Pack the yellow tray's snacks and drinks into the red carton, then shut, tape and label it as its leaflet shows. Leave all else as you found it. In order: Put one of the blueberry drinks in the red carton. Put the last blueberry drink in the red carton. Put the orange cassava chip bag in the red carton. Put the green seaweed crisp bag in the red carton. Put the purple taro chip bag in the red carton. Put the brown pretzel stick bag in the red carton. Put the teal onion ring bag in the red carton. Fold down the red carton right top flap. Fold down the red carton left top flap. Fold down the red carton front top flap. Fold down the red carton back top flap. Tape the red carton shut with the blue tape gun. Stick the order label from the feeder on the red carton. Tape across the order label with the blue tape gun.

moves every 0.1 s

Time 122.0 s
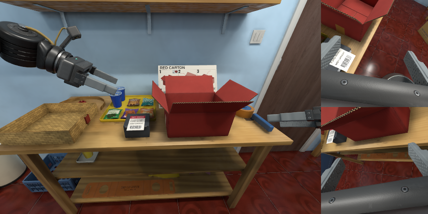C529 R590558326444552564582544536110e658560243 L465533338582552523530495405110e367536294 E503529

hold
R500499500 L500499500
R500495500e500495500 L500495500e500495500
R500490500e500490500 L500490500e500490500
R500485500e500484499 L500485499e500485500
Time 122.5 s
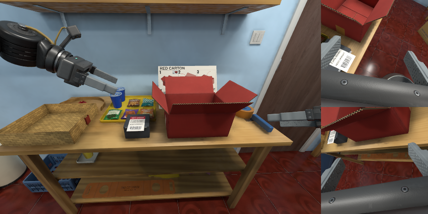C529 R590558326444552564582544536110e658560243 L465533338582552523530495405110e367536294 E503529

R500482499e500482500 L500481499e500482500
R500477500e500479502 L500477500e501478500
R500474500e499479505 L500474500e501476500
R500475500e499479504 L500475500e501476500
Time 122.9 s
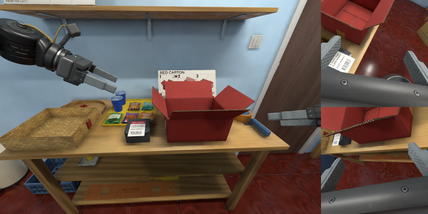C529 R590556326444552564582544536110e658559244 L465531338582552523530495405110e367535294 E503529

R500478500e500479501 L500478500e500478500
R500479500e500478500 L500479500e500479500
R500478500e500479500 L499479500e500479500
R499479500e500479500 L499479500e500480500
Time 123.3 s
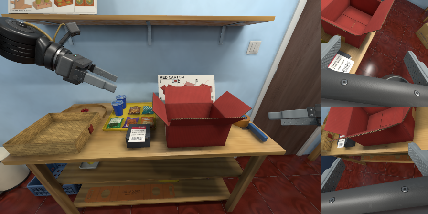C529 R590556326444552564582544536110e658559245 L465531338582552523530495405110e367535294 E503529

R499481500e500480500 L500480500e500481500
R500481500e500481500 L500481500e500481500
R500480500e500481500 L500480500e500480500
R500479500e500480500 L500480500e500480500
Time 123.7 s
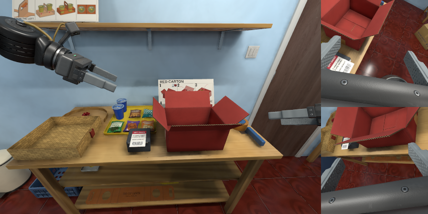C529 R590556326444552564582544536110e658559245 L465531338582552523530495405110e367535294 E503529

R500481499e500481499 L500481500e499481500
R500480499e500479499 L500480500e499480500
R500478500e500477499 L500478500e500478500
R500477500e500478500 L500478499e500478500
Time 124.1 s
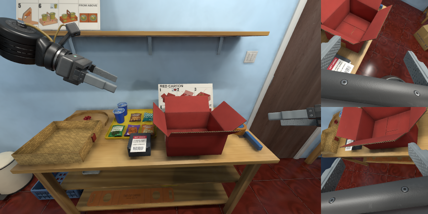C529 R590556326444552564582544536110e658559245 L465531338582552523530495405110e367535294 E503529

R500478500e500479500 L500478499e500478500
R500479500e500478500 L500478500e500478500
R500477500e500477500 L500477500e500478500
R500478500e500478500 L500479500e500479500
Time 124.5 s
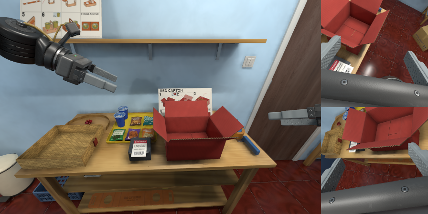C529 R590556326444552564582544536110e658559245 L465531338582552523530495405110e367535294 E503529

R500479500e500479500 L500479500e500479500
R500479500e500479500 L500479500e500479500
R500480500e500480500 L500479500e500479500
R500479500e500479500 L500479500e500479500
